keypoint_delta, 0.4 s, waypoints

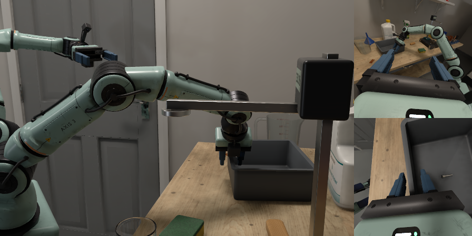R 153 334 951, 4 80 59, 100 0 -7, 40. L -255 49 1158, 65 19 -73, -75 3 -66, 94. Camera 401, 0 21 98, 100 1 0

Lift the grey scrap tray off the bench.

R500502500540499498460500504 L500500500
